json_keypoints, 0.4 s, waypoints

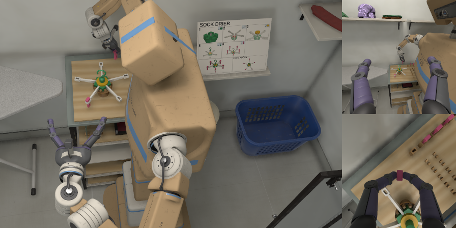R 105 -629 167, -28 -30 -91, -72 69 0, 8, tips 0 -11 146, 0 14 146. L 275 126 672, -12 -99 -7, -99 12 6, 126, tips 0 75 146, 0 -74 147. Base. Camera 203 727 1567, -18 -54 -82, -98 19 9
{"right": {"points": [138.6, -592.9, 276.5, 115.3, -638.6, 167.0, 94.7, -619.0, 167.0], "thumb": [0.0, -11.3, 145.6], "index": [0.0, 13.7, 146.1]}, "left": {"points": [289.6, 244.9, 680.0, 202.8, 134.5, 675.9, 347.6, 117.6, 667.3], "thumb": [0.0, 74.6, 146.0], "index": [0.0, -74.1, 146.5]}, "base": [0.0, 0.0, 0.000]}

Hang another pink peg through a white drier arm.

{"right": {"points": [164.9, -570.6, 288.7, 159.1, -620.4, 179.2, 140.1, -614.4, 179.3], "thumb": [0.0, 0.5, 140.6], "index": [0.0, -4.4, 138.0]}, "left": {"points": [289.6, 244.9, 679.9, 202.8, 134.5, 675.8, 347.7, 117.6, 667.4]}}
